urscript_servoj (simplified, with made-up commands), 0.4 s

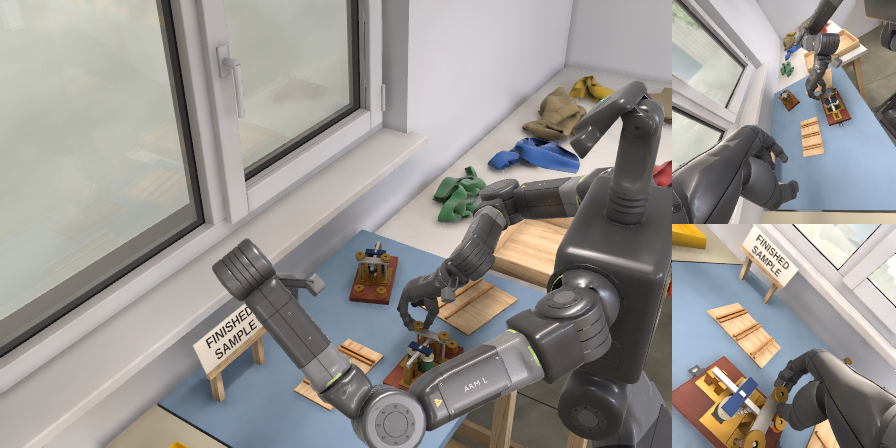R joints 62 20 -85 123 27 -100 88, 363 8 97, 0 0 -100, 100 9 0, 14, tips 7 32 124, 24 60 125, 7 61 125, -10 43 56, -22 42 51. L joints 68 53 -22 78 97 -114 -49, 449 379 344, 0 -1 -100, -26 97 -1, 17, tips 15 -24 124, 15 -69 126, 7 -43 74, -10 -40 66, -21 -40 59. Torso joints 368. Base. Camera -118 1156 1167, 43 -72 -54, -87 -49 -4
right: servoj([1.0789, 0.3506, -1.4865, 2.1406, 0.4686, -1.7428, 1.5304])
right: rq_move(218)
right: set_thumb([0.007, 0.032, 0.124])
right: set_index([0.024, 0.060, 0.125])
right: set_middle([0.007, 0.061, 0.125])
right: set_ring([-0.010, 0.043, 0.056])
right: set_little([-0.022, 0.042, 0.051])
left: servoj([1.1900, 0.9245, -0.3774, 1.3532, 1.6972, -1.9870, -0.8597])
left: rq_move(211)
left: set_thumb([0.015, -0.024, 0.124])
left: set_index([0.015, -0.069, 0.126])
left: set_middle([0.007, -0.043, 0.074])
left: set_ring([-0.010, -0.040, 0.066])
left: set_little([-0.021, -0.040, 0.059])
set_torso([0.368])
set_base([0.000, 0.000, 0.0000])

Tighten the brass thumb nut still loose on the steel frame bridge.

right: servoj([1.0646, 0.3125, -1.4752, 2.1246, 0.4572, -1.8239, 1.5992])
right: rq_move(255)
right: set_thumb([0.027, 0.065, 0.109])
right: set_index([0.021, 0.044, 0.119])
right: set_middle([0.005, 0.047, 0.118])
right: set_ring([-0.011, 0.042, 0.056])
right: set_little([-0.021, 0.041, 0.051])
left: servoj([1.1883, 0.9263, -0.3759, 1.3541, 1.6985, -1.9869, -0.8603])
left: rq_move(210)
left: set_index([0.015, -0.068, 0.126])
left: set_middle([0.006, -0.043, 0.073])
left: set_ring([-0.010, -0.040, 0.065])
set_base([0.000, 0.000, -0.0001])
